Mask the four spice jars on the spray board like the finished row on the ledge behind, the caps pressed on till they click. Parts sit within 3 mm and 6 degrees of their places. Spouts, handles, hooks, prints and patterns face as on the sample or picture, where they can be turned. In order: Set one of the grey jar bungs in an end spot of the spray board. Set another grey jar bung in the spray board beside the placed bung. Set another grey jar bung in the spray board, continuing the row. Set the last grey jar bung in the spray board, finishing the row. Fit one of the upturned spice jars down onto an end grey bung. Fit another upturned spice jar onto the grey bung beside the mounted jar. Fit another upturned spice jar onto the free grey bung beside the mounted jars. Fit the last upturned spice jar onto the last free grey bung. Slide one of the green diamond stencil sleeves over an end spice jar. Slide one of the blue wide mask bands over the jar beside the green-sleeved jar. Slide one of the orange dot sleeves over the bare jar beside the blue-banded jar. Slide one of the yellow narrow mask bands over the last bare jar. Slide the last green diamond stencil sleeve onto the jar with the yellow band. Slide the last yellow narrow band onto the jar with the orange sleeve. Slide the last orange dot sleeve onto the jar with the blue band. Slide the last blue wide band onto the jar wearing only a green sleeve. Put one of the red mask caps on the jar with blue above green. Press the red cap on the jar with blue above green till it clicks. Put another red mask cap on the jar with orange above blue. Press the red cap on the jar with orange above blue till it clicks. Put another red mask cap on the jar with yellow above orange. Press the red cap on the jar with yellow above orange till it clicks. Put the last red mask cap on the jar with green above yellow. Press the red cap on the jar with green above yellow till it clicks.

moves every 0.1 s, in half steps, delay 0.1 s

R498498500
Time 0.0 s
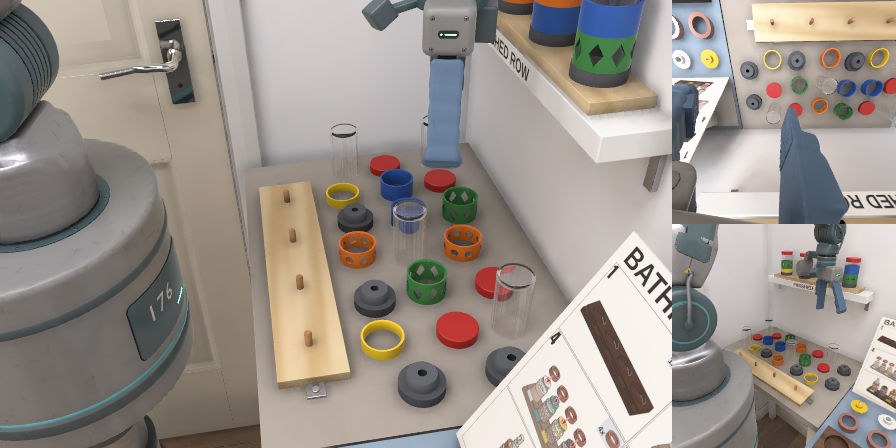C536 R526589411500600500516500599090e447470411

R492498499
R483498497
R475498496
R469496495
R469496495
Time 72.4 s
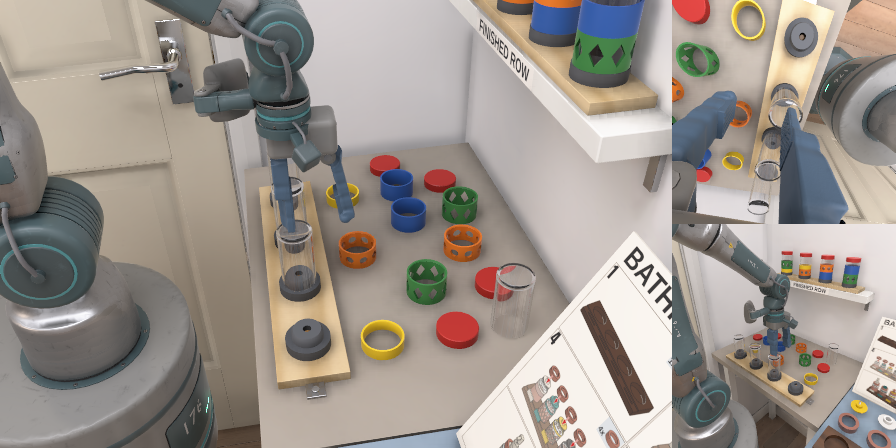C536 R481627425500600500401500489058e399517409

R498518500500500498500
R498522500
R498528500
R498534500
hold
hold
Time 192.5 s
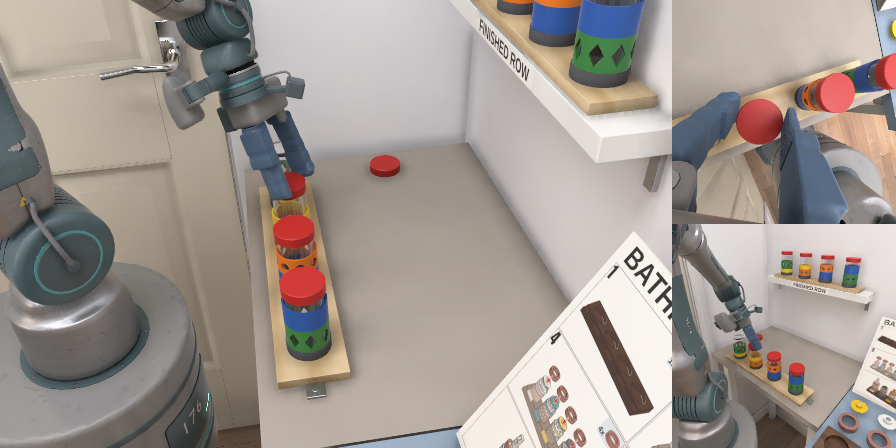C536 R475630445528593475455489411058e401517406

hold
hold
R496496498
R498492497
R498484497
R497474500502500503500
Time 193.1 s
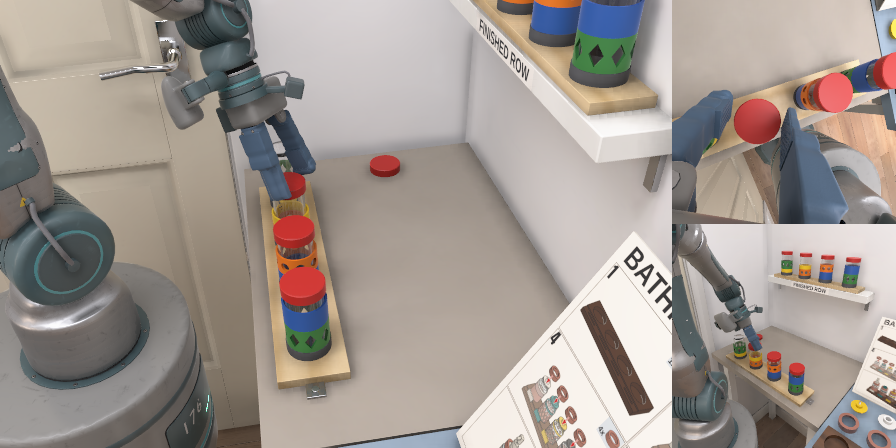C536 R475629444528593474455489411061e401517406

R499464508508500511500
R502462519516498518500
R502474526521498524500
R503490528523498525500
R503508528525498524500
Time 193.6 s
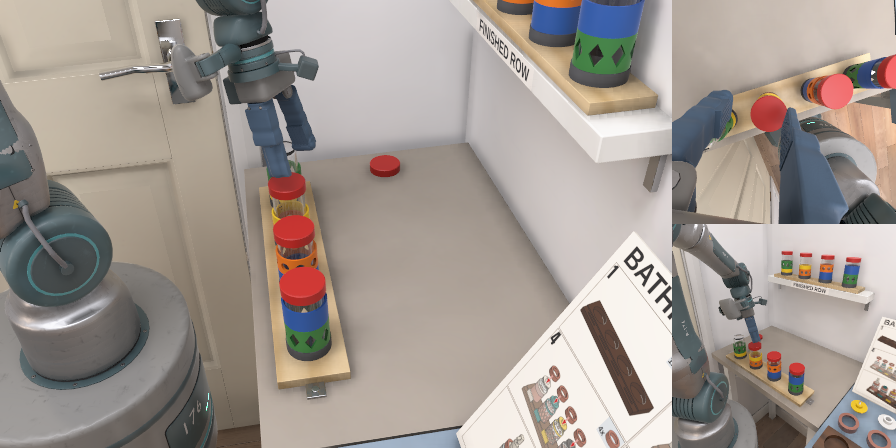C536 R476622449514598487458494410061e399518405

R501518523522500522500
R499522514514500515500
R498522505
R498518501503500501500
R497514499
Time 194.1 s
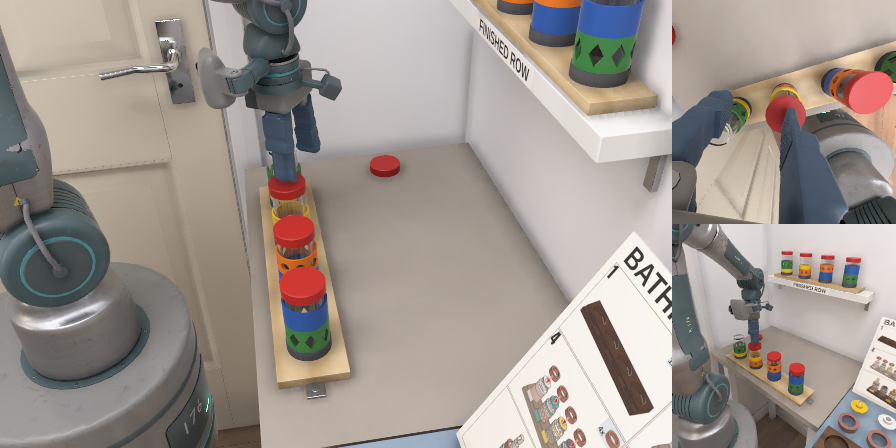C536 R477627453500600500459500409061e405517410

R497516499
R497522499
R497526499
R497528499
hold
hold
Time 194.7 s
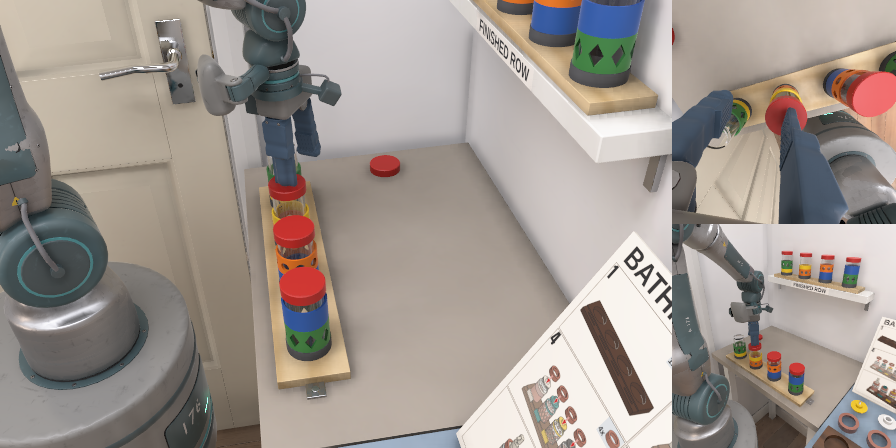C536 R477628453501600501459501409061e406517411

hold
R497510499
R497494499
R499482503
R504476509
R519484529498500501500
R536498552496500502500
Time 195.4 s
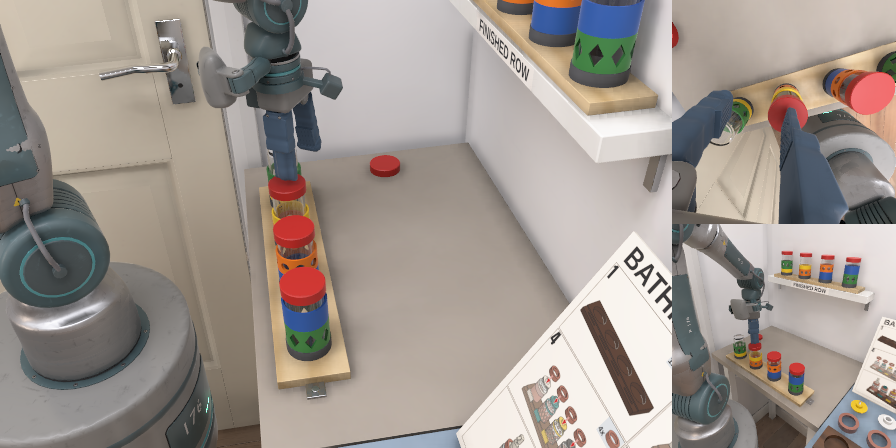C536 R477626454500600500459500409061e405517410

R552516571496500502500
R557526578496500500500
R560534580496500500500
R558536581497498502500
R558540580498498501500
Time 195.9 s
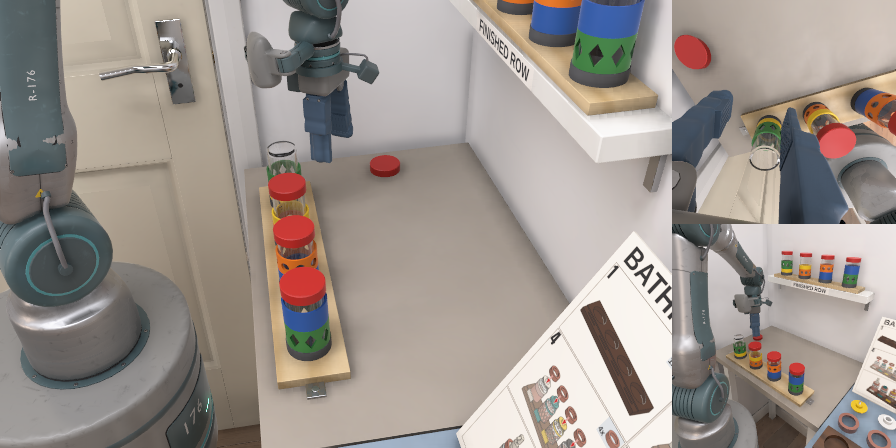C536 R491630472498600496458496409061e425520425

R557542578497500500500
R557544576497500500500
R555546574497500500500
R544544560
R532540544
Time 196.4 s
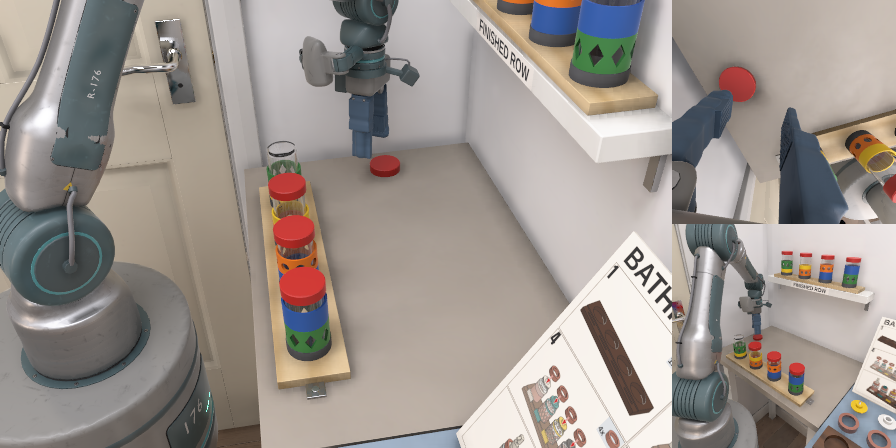C536 R506642493496600492459491409061e446532445

R518530526501500498500
R509522514
R504512505
R500504500
hold
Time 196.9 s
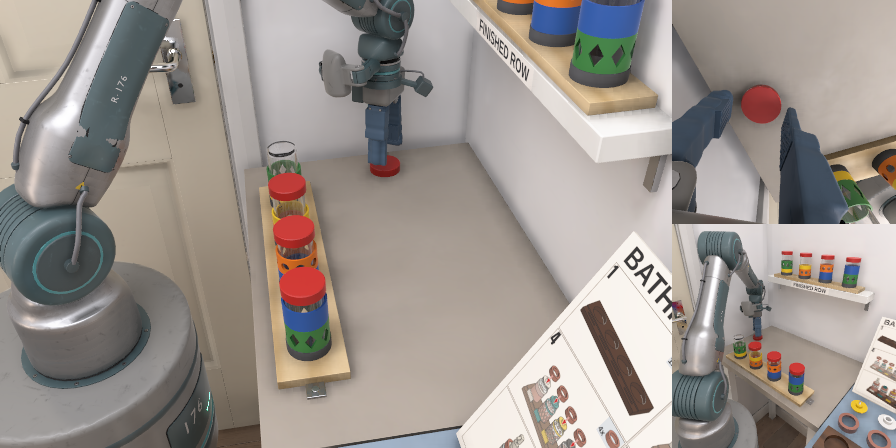C536 R512651500496600491459490409061e452539452

hold
hold
R498506499
R498516499
R498522499
R498524499
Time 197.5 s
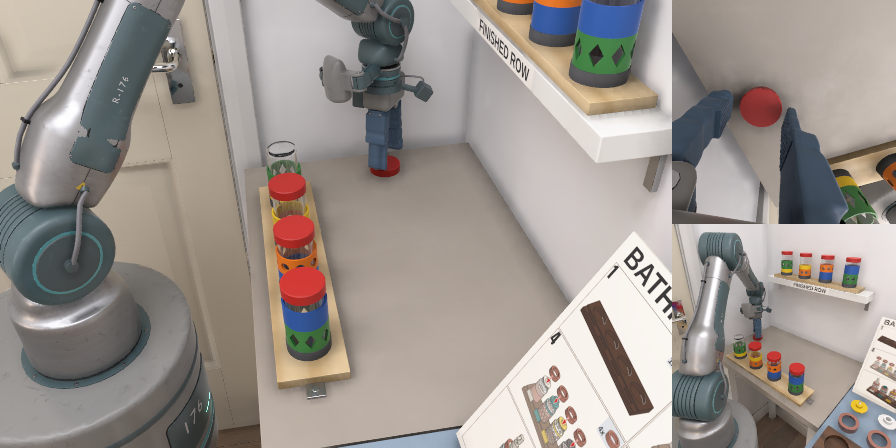C536 R512653500496600492459491409061e453539452

R498520499
R500514500
R500506500
R498500499500500500481
R497498500
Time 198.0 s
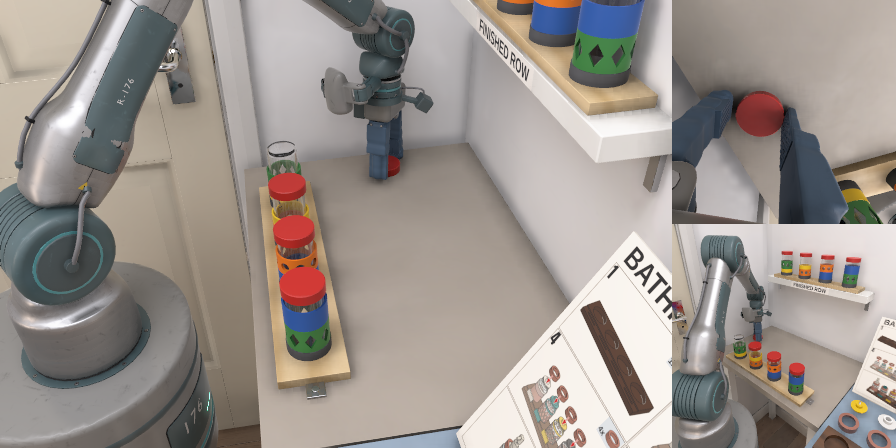C536 R512658500496600491459491409061e455541454

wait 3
R498498499
hold
hold
R498486499
R495470496
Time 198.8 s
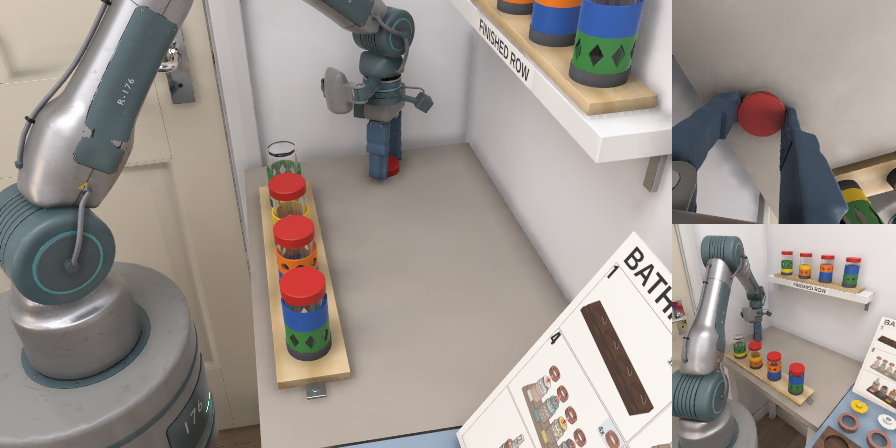C536 R512658501496600491459490409053e455542454

R481448488
R464434478
R447426464
R435424456
R427426453
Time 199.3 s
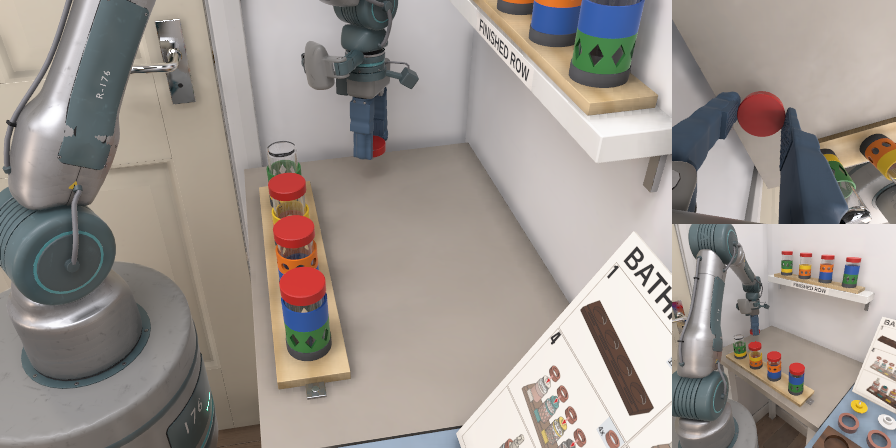C536 R504643495497600492459491409053e446533447

R423430451
R422434450
R420438449
R419442447
R421452448
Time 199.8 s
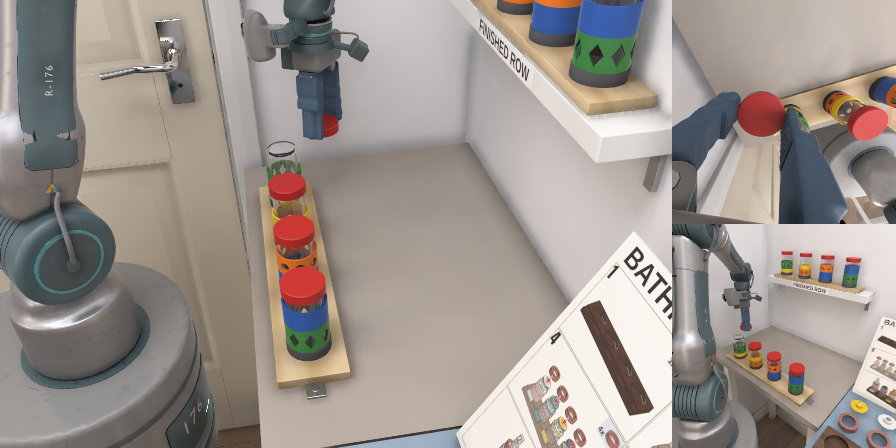C536 R484626482497600492459491409053e426521430

R431472455
R445494463
R464512477
R483518489
R492514497
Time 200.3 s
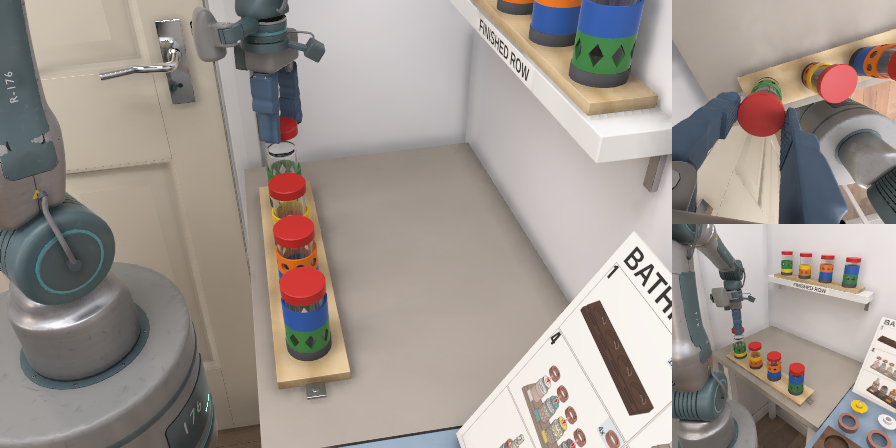C536 R469623473496600491459491409053e412518418

R497506498
hold
R498498499
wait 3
R498504499
R498514499
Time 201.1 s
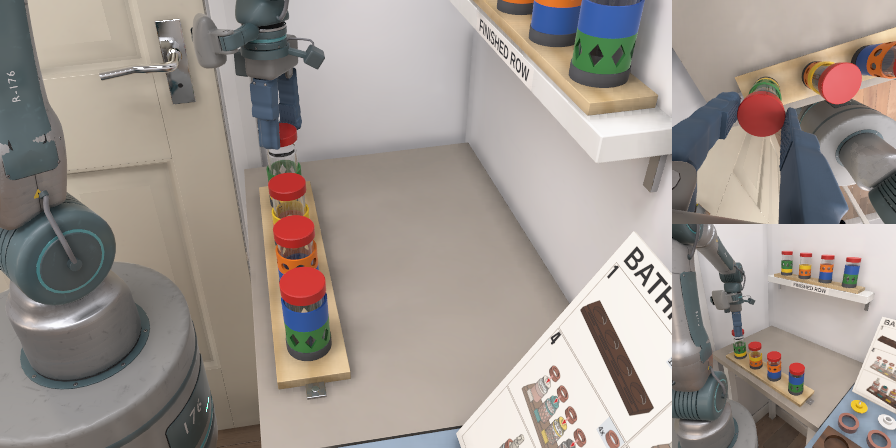C536 R469625473496600491459490409053e413518418

R498518499
R498516499
R497514498
R497514498
R498510499
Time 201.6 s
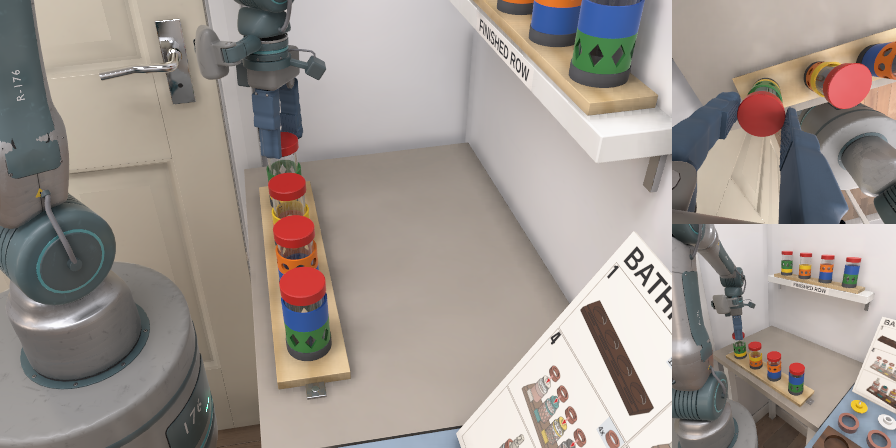C536 R469629473496600491459490409053e415518420

R498506499
hold
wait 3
R497500498500500500510
R497498498500500500508
hold
